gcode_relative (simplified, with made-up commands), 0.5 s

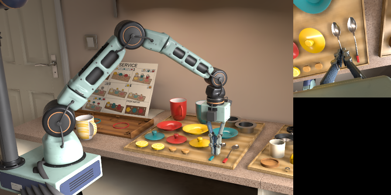R 422 -398 829, 0 1 -100, 1 -100 -1, 4. Base. Camera -829 -866 1411, 82 50 -27, 50 -86 -6

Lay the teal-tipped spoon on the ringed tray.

G91 G1 X4.2 Y21.3 Z34.6 A0.0 B0.0 C0.0 S0.0
